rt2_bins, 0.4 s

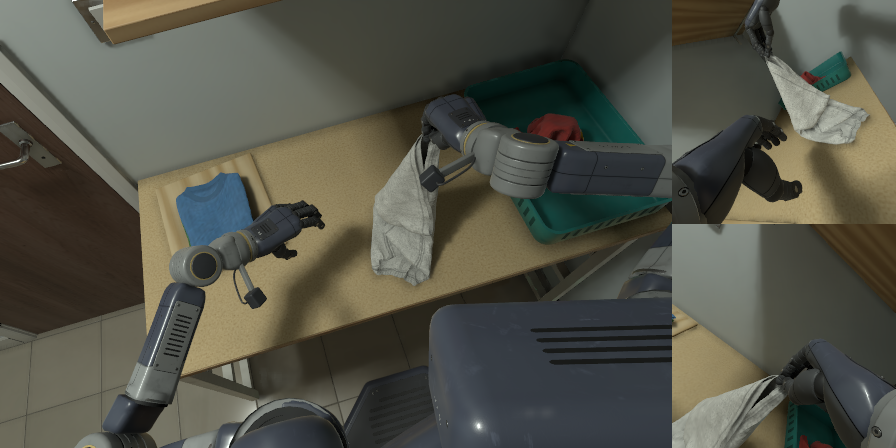R 505 -114 1105, 38 4 -92, 92 9 38, 0, tips 10 54 118, 18 49 123, 2 61 127, -12 51 121, -27 52 110. L 461 147 949, 17 -37 -91, -40 82 -40, 65, tips 15 -7 124, 21 -87 126, 4 -87 125, -13 -88 121, -28 -90 109. Base. Camera 86 115 1687, 46 -4 -88, -26 -96 -9

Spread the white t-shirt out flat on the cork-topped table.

0 108 129 156 129 113 136 255 128 128 128 128 128 128 128 128 128 128 128 128 128 128 128 125 118 121 109 118 108 67 129 131 128 128 127 128 128 126 128 128 127 128 128 126 127 128 128 128
